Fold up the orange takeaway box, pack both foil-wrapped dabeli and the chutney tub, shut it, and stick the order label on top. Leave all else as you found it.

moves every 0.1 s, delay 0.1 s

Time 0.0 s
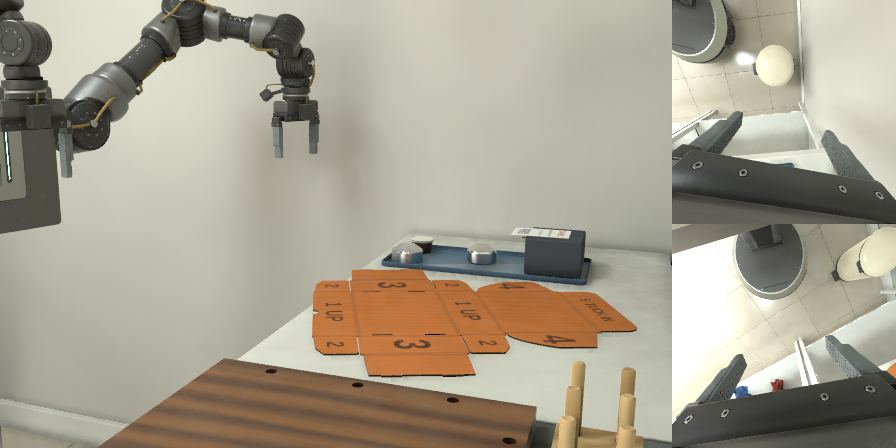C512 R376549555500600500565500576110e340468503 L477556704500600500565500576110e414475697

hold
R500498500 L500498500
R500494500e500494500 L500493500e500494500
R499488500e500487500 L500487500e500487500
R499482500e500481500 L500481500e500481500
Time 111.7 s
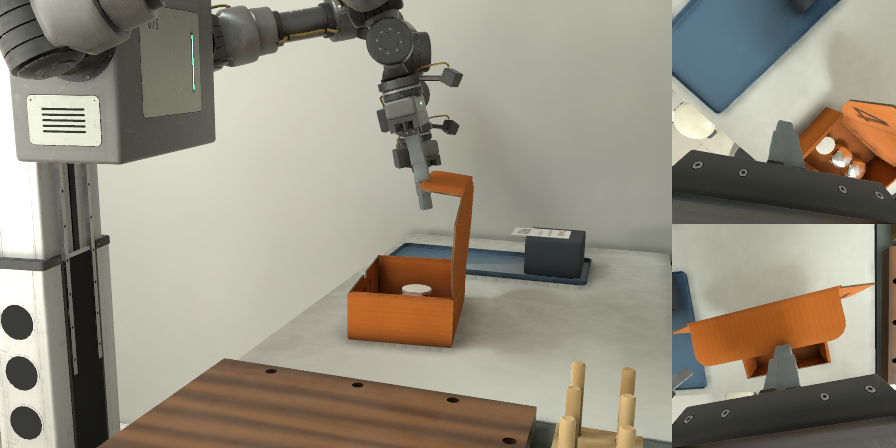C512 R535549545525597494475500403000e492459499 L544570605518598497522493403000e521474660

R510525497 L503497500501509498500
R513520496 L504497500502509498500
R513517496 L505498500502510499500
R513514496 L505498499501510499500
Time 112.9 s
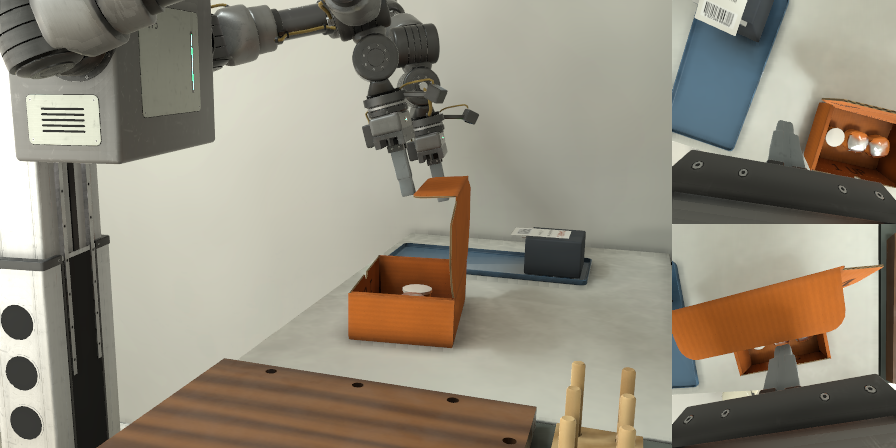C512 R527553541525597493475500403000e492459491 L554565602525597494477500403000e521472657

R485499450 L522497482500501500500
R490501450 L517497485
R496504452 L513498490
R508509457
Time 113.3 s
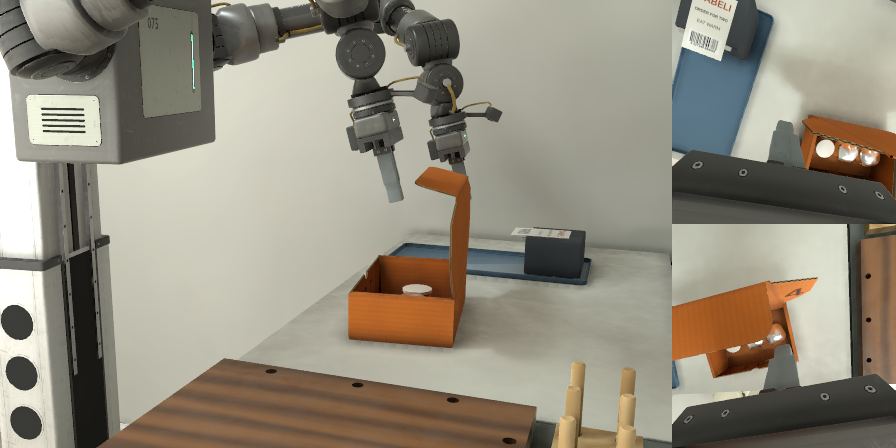C512 R522553522525597494475501403000e488458475 L562564595525597494475500403000e523471651

R518514459 L502500500
R524516460e495513478
R527516463 L501500499
R528516476 L500500499
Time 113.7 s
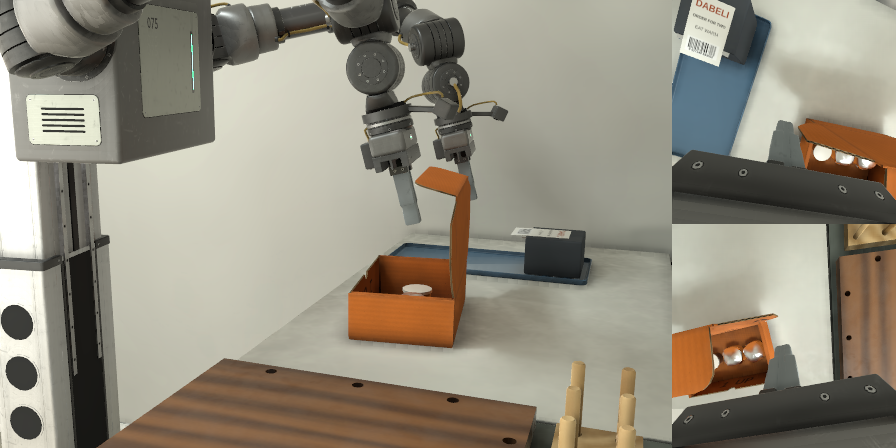C512 R530559502524597494475500403000e484465460 L564564595525597494475500403000e524471650

R526514491
R516508499
hold
R500500501
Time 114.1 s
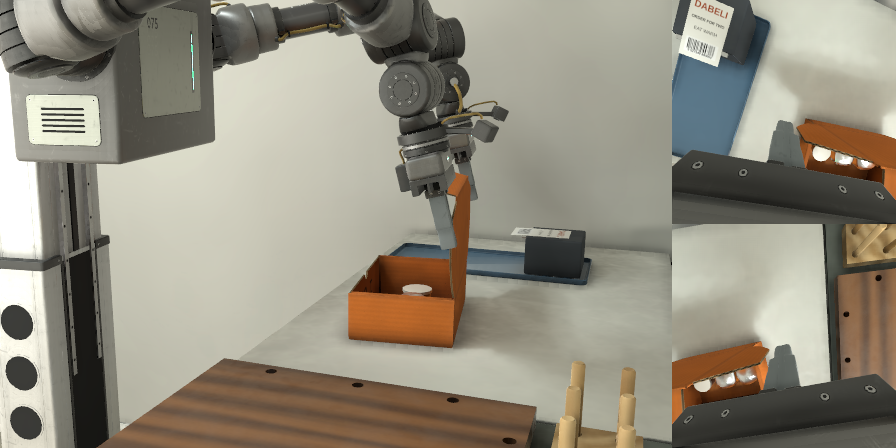C512 R539564497524597494475500403000e486469461 L564564594525597494475500403000e524471649

hold
R500500500
R503500506 L500500494
R506500512 L499500489
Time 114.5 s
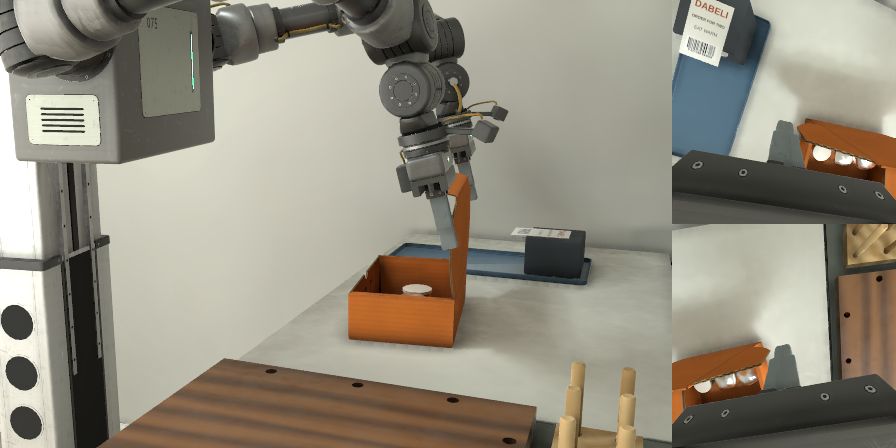C512 R539564497525597494475500403000e486469461 L564564594525597494475500403000e524471649

R502500512 L496500491
R496500508 L493500496
R491500507 L489500498
R488500508 L485500499
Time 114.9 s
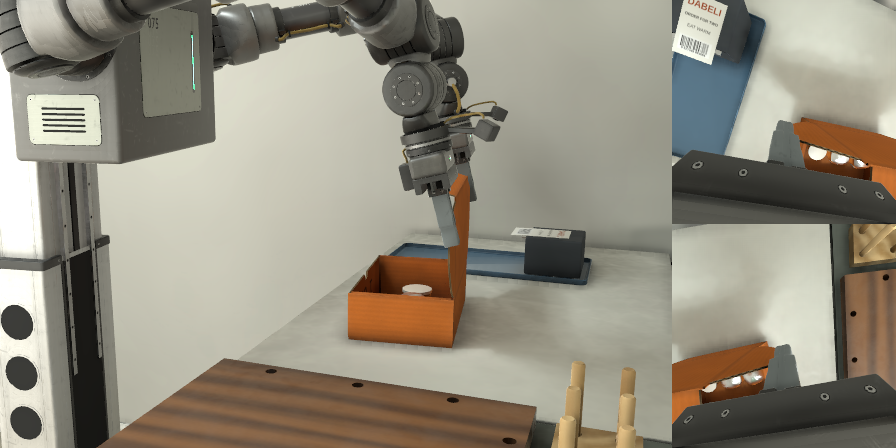C512 R539564502525597493475500403000e488469464 L562564591525597494475500403000e524471647

R486500512 L482500496
R484500517 L479500493
R485499522 L477500487
R488499524e505496516 L478500483
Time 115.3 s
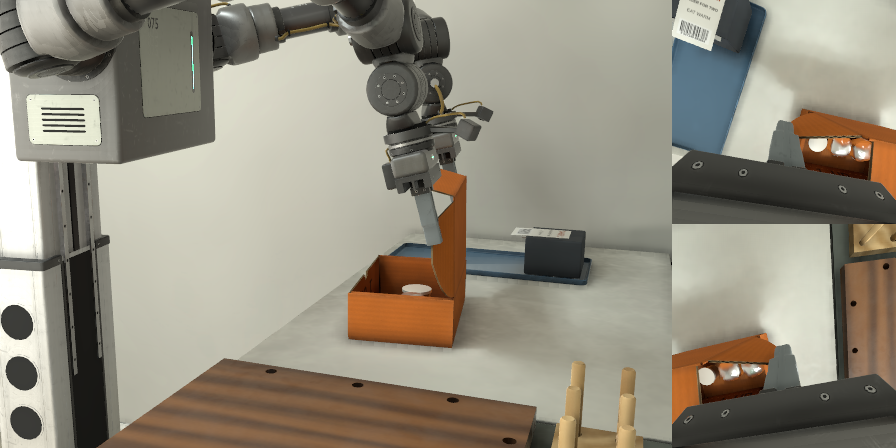C512 R533564507525597493475500403000e488468466 L554564590525597494476500403000e524471647

R491500526 L480500480
R494500527 L483500478e503496479
R498500524 L488500479e502495479
R502499519 L493500482
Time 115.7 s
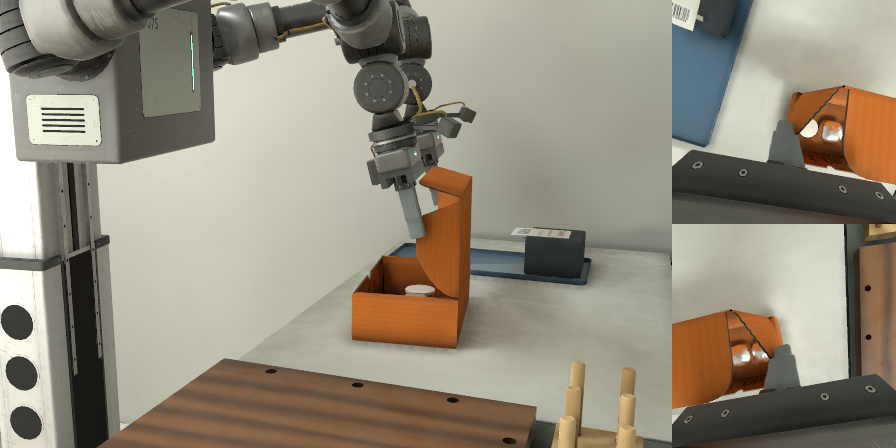C512 R530564516525597494475500403000e490467472 L547564583525597494475500403000e525470641

R505499516 L496499483
R506500512 L499500487
R501500496 L504500503
R497499478 L509499521
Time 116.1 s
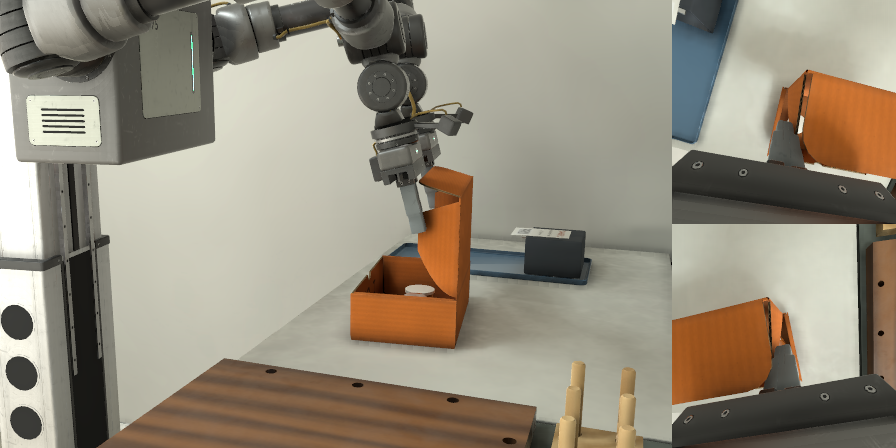C512 R531564523525597494475500403000e492468477 L545564576525597494475500403000e525469636

R500496468 L515496530
R506493466 L519493528
R522494471e494496485 L523494518
R534497478 L523497506
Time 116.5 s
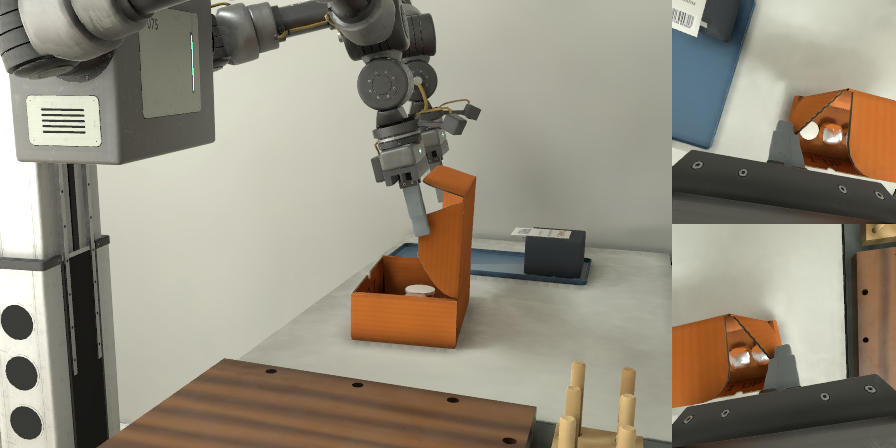C512 R532562511525597494475500403000e489467468 L551562586525597493475500403000e524469645

R526500488 L516500501
hold
hold
hold
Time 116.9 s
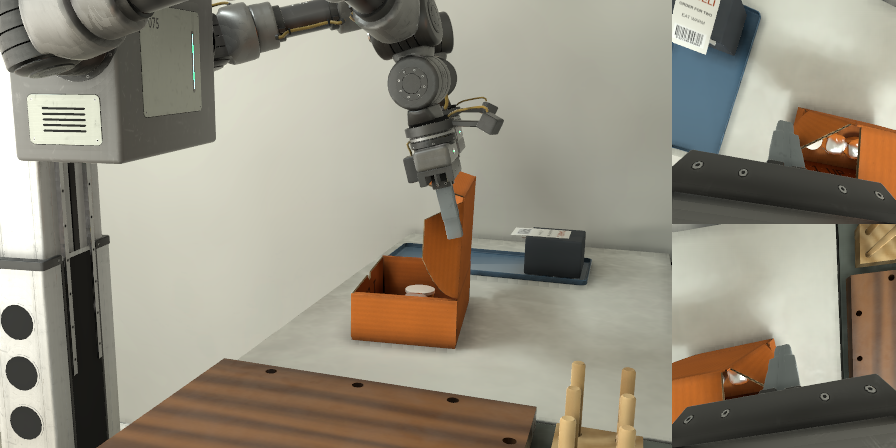C512 R542562505524597494475500403000e489468468 L558562588524597494475500403000e524470646

hold
hold
hold
hold
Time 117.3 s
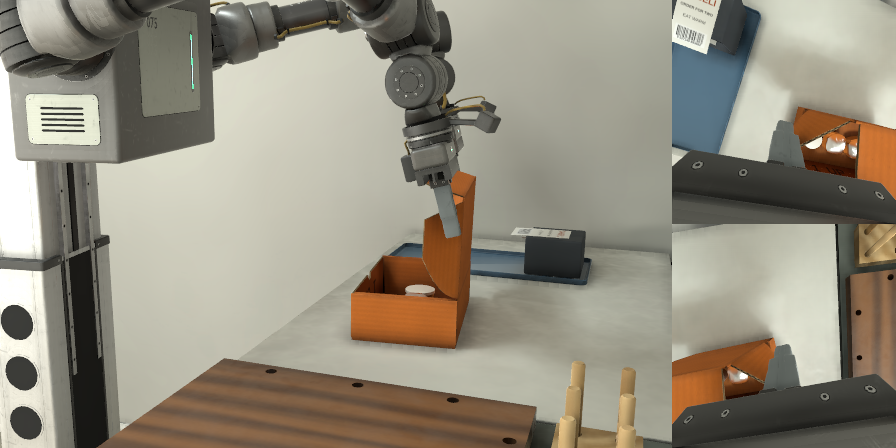C512 R541562505525597494475500403000e489468468 L557562588525597494475500403000e524469646

R500500500
hold
hold
hold
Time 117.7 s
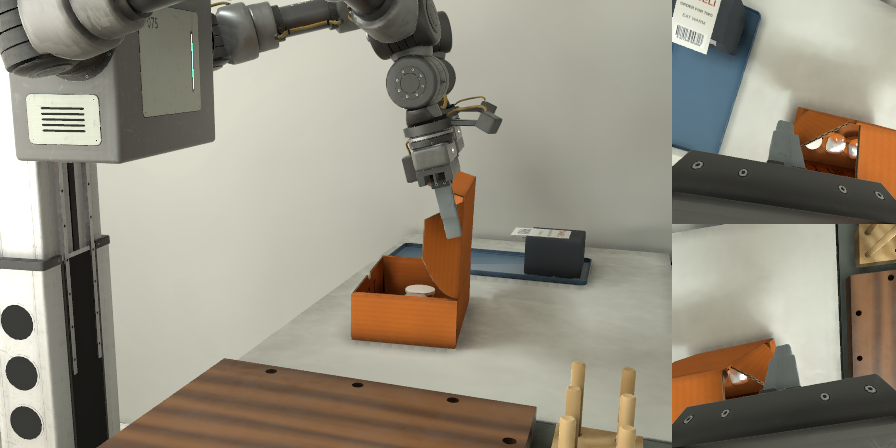C512 R541562505525597494475500403000e489468468 L557562588525597493475500403000e524469646

R512500501503506503540 L501501499496495503500
R523501503506513505540 L501502498492490506500
R523502510507515506540 L501504500490489508500
R516501515506515507540 L501504500490489508500
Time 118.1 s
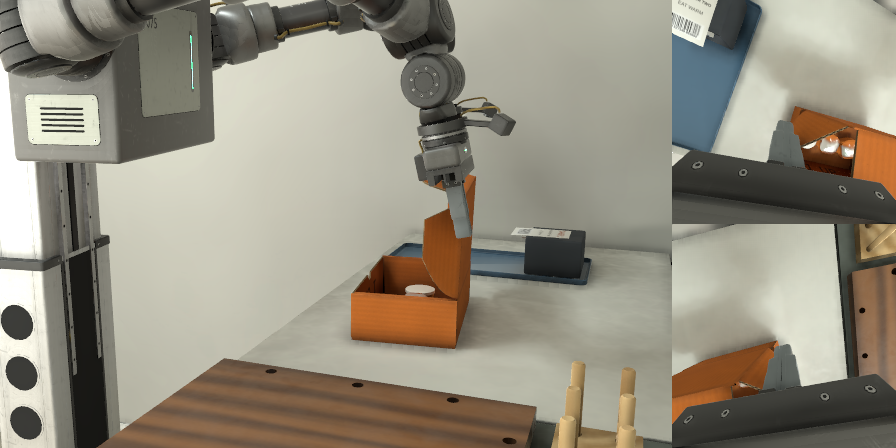C512 R546562506520598496466503406006e491470471 L557562587521597490482493402000e524471648

R507500517506516506540 L501502499490489508500
R498501518507516506540 L500502499490489508500
R489501517507515506540 L500502498490489507500
R484501516506514506526 L500503496491490507500
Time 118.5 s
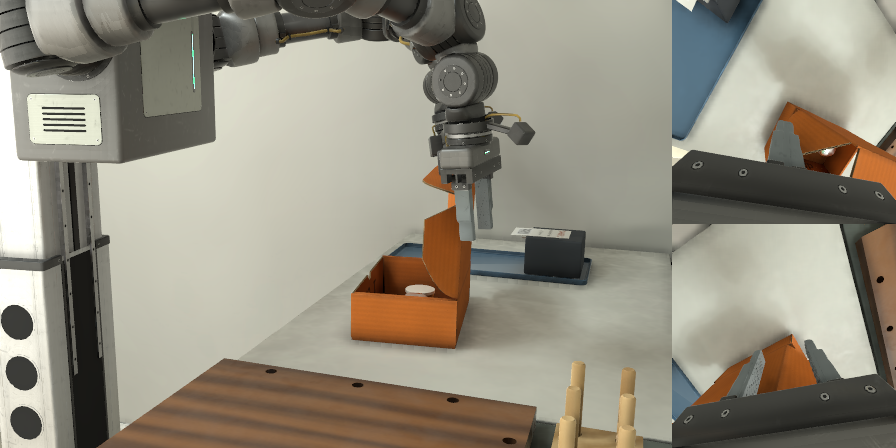C512 R550562513510599503444508417064e494474479 L558563587512597478501477403000e523476655

R491500518504509503500 L498503488492490507500
R500500520 L495502479493492506500
R505500519 L495501479495495503500e503503491
R505500518 L495500482
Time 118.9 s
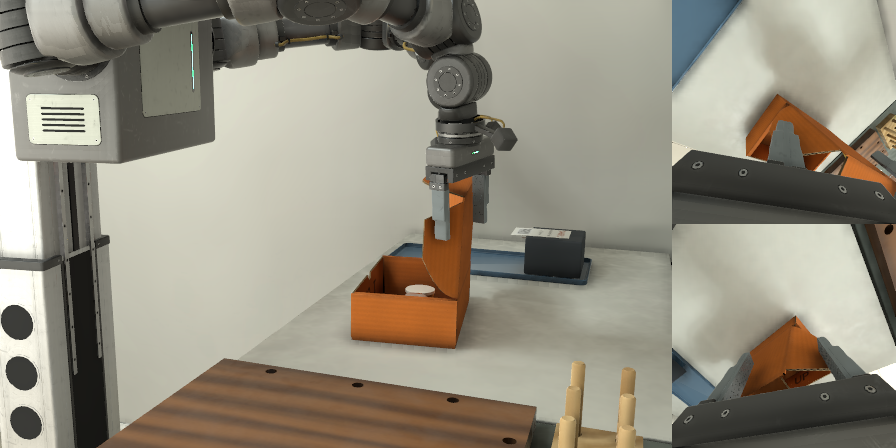C512 R547563521506600507433509426090e495476481 L557565582506594467518467407000e523481656

R504500515 L495500486
R502500511 L496500489
R498501507501499498500 L495501494498501498500
R493502505502499495500 L492503497497501496500
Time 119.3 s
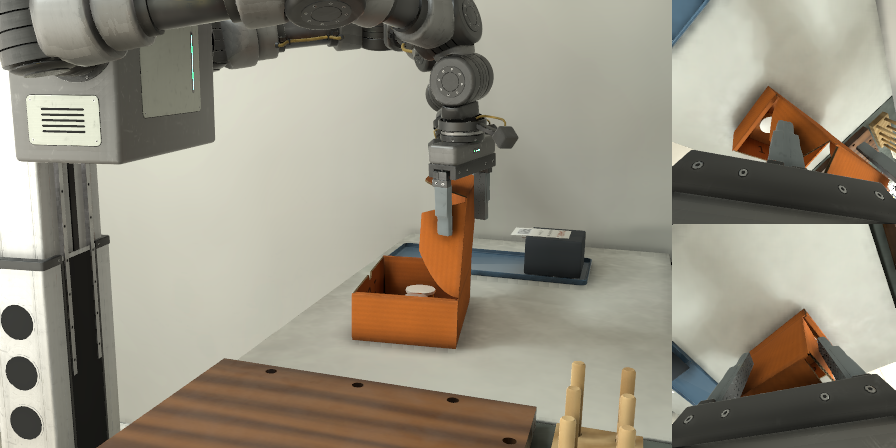C512 R548563527506600507433509426090e496477488 L555565576506594466520465408000e524481653

R485504505502497493500 L486506501496503494500
R479506507502494492500 L482510503495506494500
R477510508503493493500e495503476 L480514505494508496500
R476515508504492495500 L479519505493508498500
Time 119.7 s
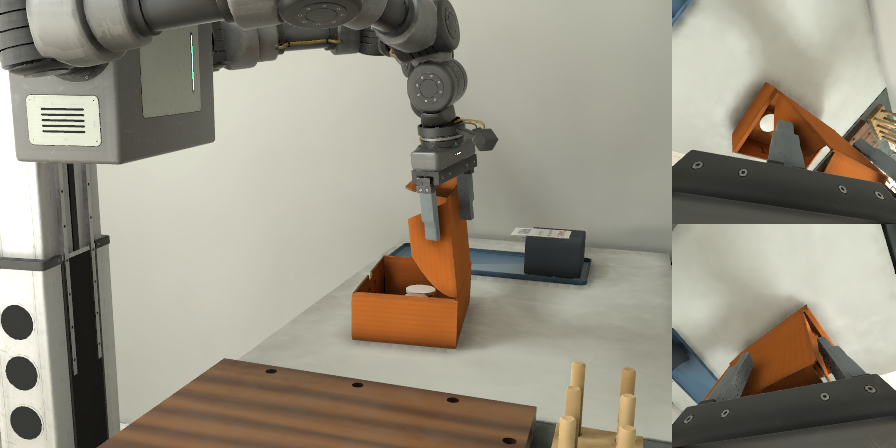C512 R542564530514598510439517423090e495478479 L550567576511591460512459410000e522484660

R478520508505492497500 L480523504494508499500
R479524507505492498500 L482525504495508500500
R483525505503493499500 L487525503496507500500
R487523504502494499500 L490523502496505500500
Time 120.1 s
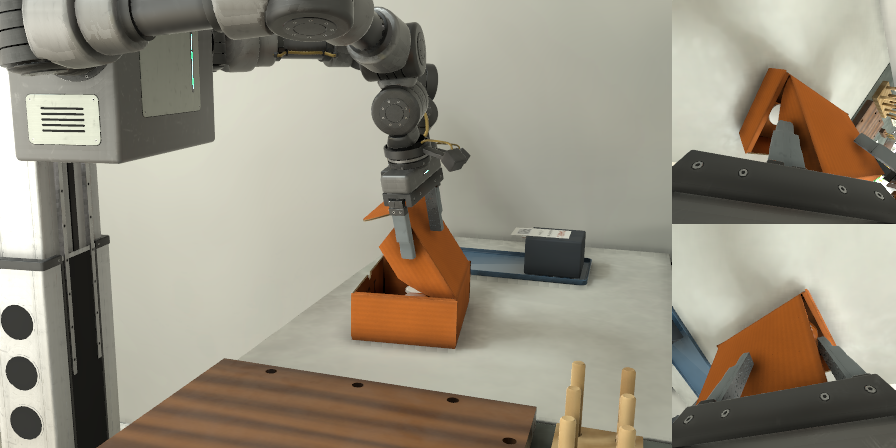C512 R532573533520596519450527418091e492485469 L540578579507586450499450413000e519495669

R492514503502496499500 L495514502497503500500
hold
R499501501
hold
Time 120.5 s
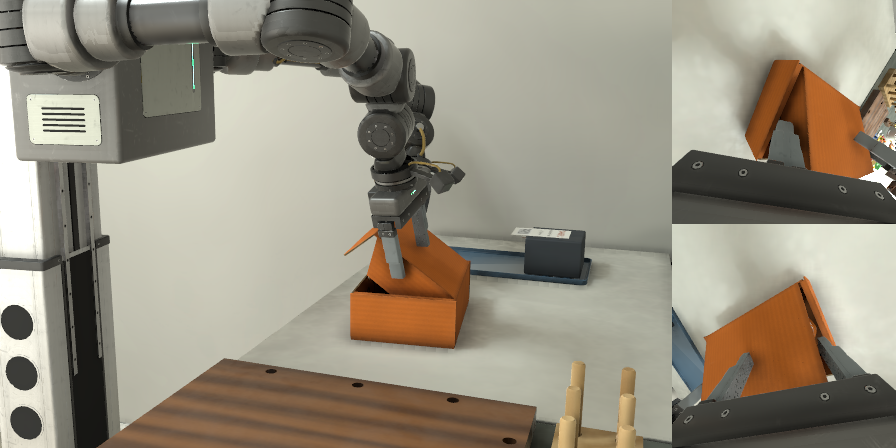C512 R529578534520595522454529416091e492488467 L539583580505585447496447415000e518498670

R500502500499499501520 L500499501
R498503498499500501500 L500494512
R497504496 L497488524500502500500
R496504496 L482480525502507501500e489482521
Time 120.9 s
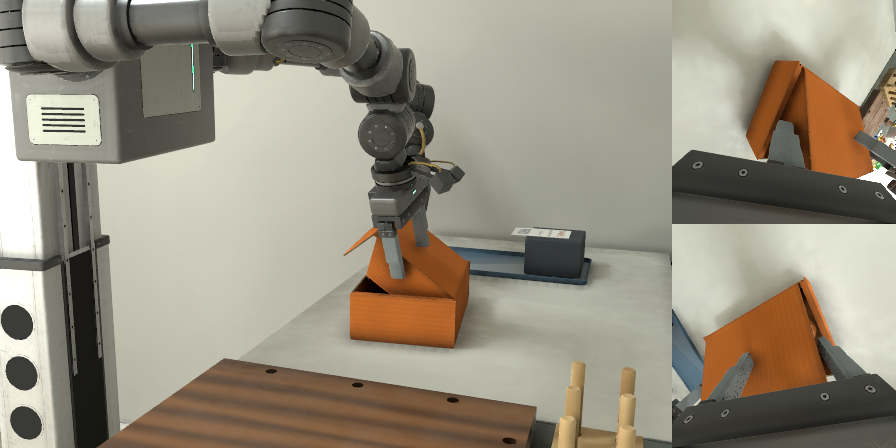C512 R529578534520596522454529416091e492488467 L539582581505585447496448415000e517497672

R497503496 L465475517504511503500e492477513
R497503495 L457472509504514504500e495476509
R498503496 L457474502504514503500
L463484485503510501500
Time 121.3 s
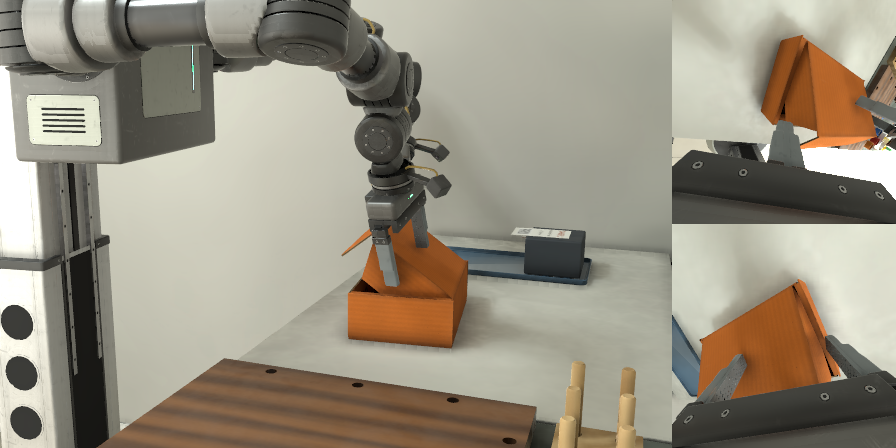C512 R528579532520596522454529416110e491489465 L524570590493587451483451415000e513487679

R499502500 L471495468502505499500
L479501456500502497500
R500501500 L483504451499500497500e522501453
L484506450499499496500
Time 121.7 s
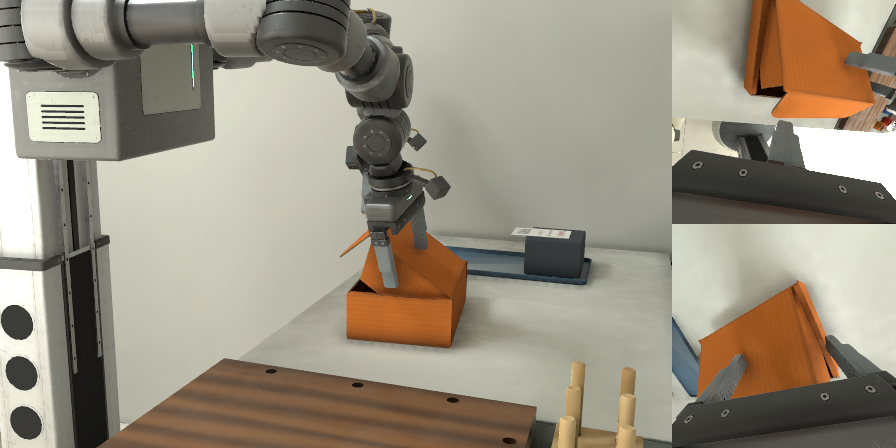C512 R528580532520596522453529416110e491489465 L512568575493588453476453415000e521486663

L487507452499499495500
L490511455498499495500
L494517462498498494500
R500501500499498500500 L501516477498498495500
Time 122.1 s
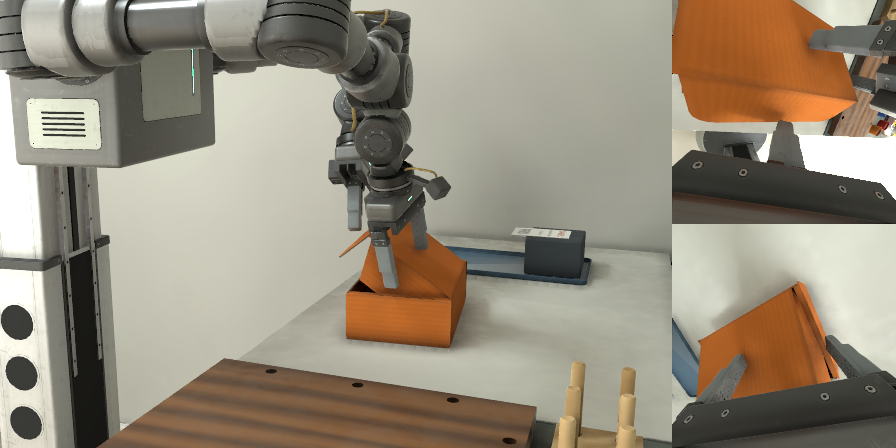C512 R528580532520596522454529416110e491490465 L507572555500588452474453416000e528491641

R500501499498498501500 L506513490499499496500
R499501500498498502500 L509512497499499496500
R500501500497497502500 L511513498498499495500
R500503500497496501500 L512514497498499495500
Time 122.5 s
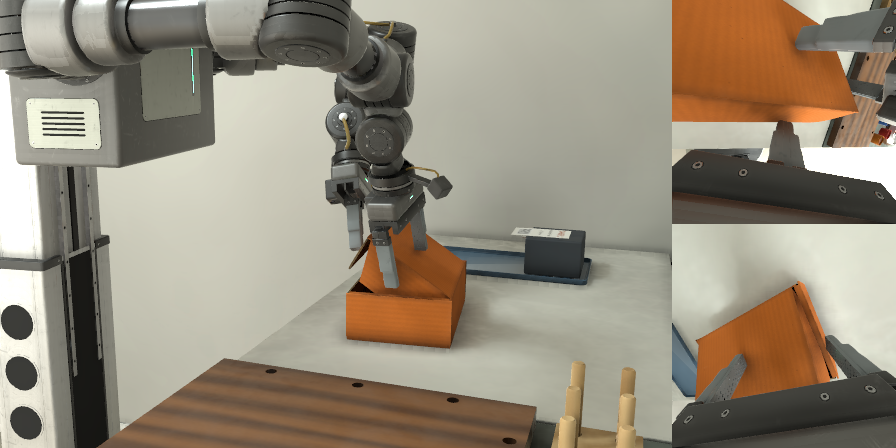C512 R528580532518596520456526414110e492489467 L510578550506586450472454416000e528497639

R499504499497495501500 L511514498499499496500
R498506499497495501500e503496509 L504514499499499497500
R498508500496494502500e504497511 L498512500
R498508500494494502500 L494507502
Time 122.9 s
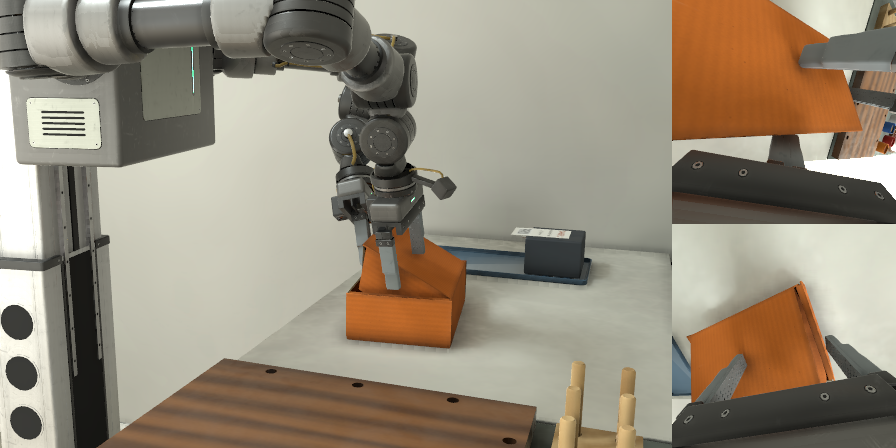C512 R527582532515597517462522410110e493488471 L513584549512585449471453416000e527503639

R498509500492494503500 L493501504500500501500
R499509500491495504500 L494491513500501503500
R499509500490496503500 L496484525499501505500
R499509500489497503500 L503481535495499506500e488488552
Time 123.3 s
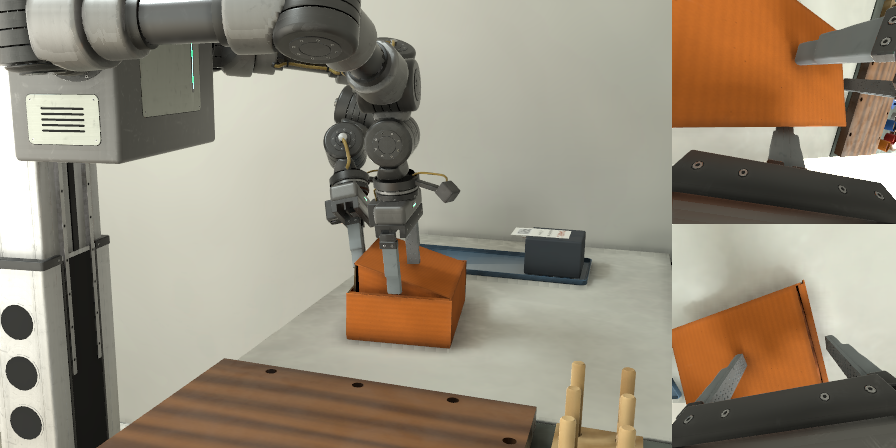C512 R527585532509599508468510406110e496488480 L510583553509585448471452417000e526501646

R499507500489498503500 L512481541492496504500
R500506501491499503500 L521484543489493502500
R500505500494499502500 L526488541487491500500
R500506500 L528490541486490498500
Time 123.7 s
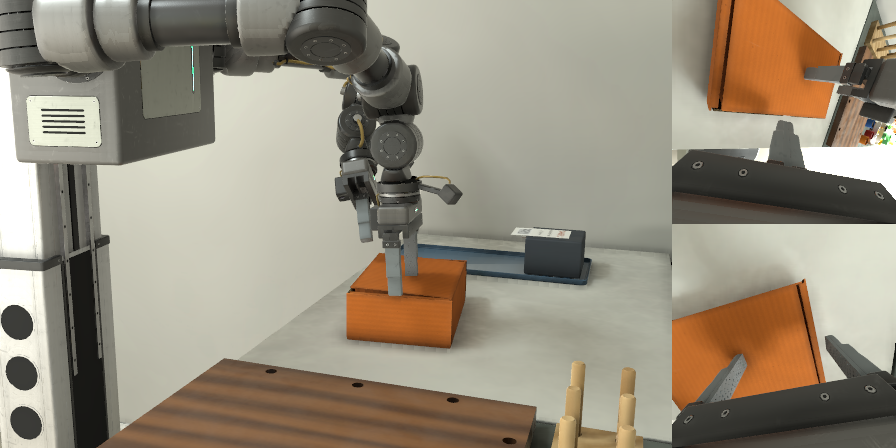C512 R527588532505600495471496404110e497488490 L516576571509578438480441422000e514501676

R500506500 L529490541486489498500e456504556
R500505499 L529489541487489498500e457500548
R500504499 L530490541487489498500
R500493499 L530493542486489499500
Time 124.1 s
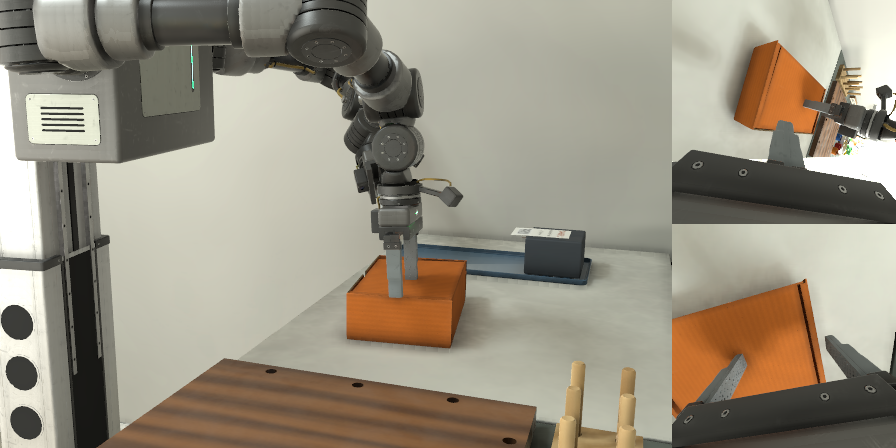C512 R527588532505600495471496404110e497489490 L529571589522564426490426433000e495503698

R502480497498500499500 L531494541486490498500
R512474488498499494500 L531497540487490498500
R520475479499498489500 L531500538487490498500
R523481477500498487500 L533505536487489498500
